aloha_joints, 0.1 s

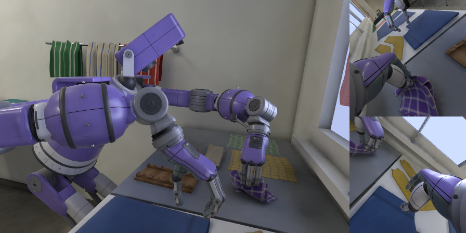R joints 130 95 -83 125 -105 68 -144, 461 -375 884, 0 0 -100, 100 -5 0, 45, tips 15 17 124, 21 77 125, 4 77 125, -13 78 121. L joints 126 -7 -85 43 110 -74 -52, 584 -152 844, 2 10 -100, 15 98 10, 0, tips 15 -36 125, 22 -51 126, 5 -51 126, -13 -47 121. Torso joints 261. Base. Camera 503 -798 1157, -21 95 -21, 97 23 6
[2.208, -0.115, -1.478, 0.745, 1.928, -1.283, -0.912, 0.00, 0.015, -0.036, 0.125, 0.022, -0.051, 0.126, 0.005, -0.051, 0.126, -0.013, -0.047, 0.121, 2.275, 1.655, -1.457, 2.184, -1.834, 1.187, -2.516, 0.47, 0.015, 0.017, 0.124, 0.021, 0.077, 0.125, 0.004, 0.077, 0.125, -0.013, 0.078, 0.121, 0.261, 0.000, 0.000, 0.000]

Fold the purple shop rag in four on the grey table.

[2.202, -0.165, -1.501, 0.733, 1.899, -1.276, -0.875, 0.00, 0.019, -0.069, 0.110, 0.019, -0.032, 0.117, 0.005, -0.041, 0.121, -0.013, -0.047, 0.121, 2.276, 1.655, -1.457, 2.184, -1.834, 1.187, -2.516, 0.47, 0.015, 0.017, 0.124, 0.021, 0.077, 0.125, 0.004, 0.077, 0.125, -0.013, 0.078, 0.121, 0.261, 0.000, 0.000, 0.000]
